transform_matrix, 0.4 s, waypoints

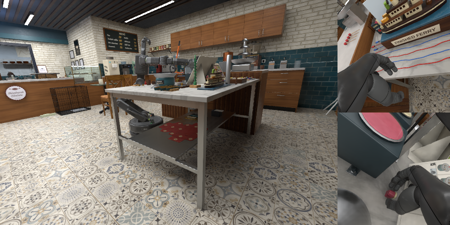R 651 -424 823, 0 0 -100, 73 68 0, 26, tips 15 27 125, 24 67 125, 6 68 125, -10 40 66, -21 39 60. L 460 230 952, 0 0 -100, -94 34 0, 48, tips 15 -15 125, 24 -78 126, 6 -78 126, -9 -40 66, -21 -39 59. Base. Camera 189 -2124 934, 7 96 -27, 100 -9 -4
right matrix: -0.680 0.733 -0.001 0.651 0.733 0.680 -0.004 -0.424 -0.003 -0.003 -1.000 0.823; gripper: 0.026; thumb: 0.015 0.027 0.125; index: 0.024 0.067 0.125; middle: 0.006 0.068 0.125; ring: -0.010 0.040 0.066; little: -0.021 0.039 0.060
left matrix: -0.341 -0.940 0.003 0.460 -0.940 0.341 0.000 0.230 -0.001 -0.003 -1.000 0.952; gripper: 0.048; thumb: 0.015 -0.015 0.125; index: 0.024 -0.078 0.126; middle: 0.006 -0.078 0.126; ring: -0.009 -0.040 0.066; little: -0.021 -0.039 0.059
base: 0.000 0.000 0.000

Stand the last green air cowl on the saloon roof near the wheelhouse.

right matrix: -0.675 0.738 0.003 0.651 0.738 0.675 0.000 -0.424 -0.002 0.003 -1.000 0.815; gripper: 0.011; thumb: 0.015 0.035 0.125; index: 0.024 0.059 0.125; middle: 0.006 0.060 0.125; ring: -0.010 0.040 0.065; little: -0.021 0.039 0.059
left matrix: -0.353 -0.935 0.002 0.461 -0.935 0.353 0.001 0.230 -0.001 -0.002 -1.000 0.952; little: -0.021 -0.038 0.058
